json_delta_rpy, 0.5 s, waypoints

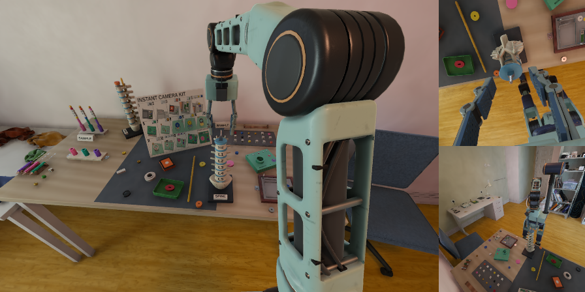R 525 115 359, -1 0 -100, -4 -100 0, 61. Base. Camera 6 133 702, 77 -2 -63, -2 -100 0

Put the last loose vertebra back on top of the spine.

{"arm": {"position": {"x": 24.1, "y": -58.8, "z": 23.7}, "rotation": {"roll": 0.0, "pitch": -0.1, "yaw": -3.0}, "grip": 0.40}}
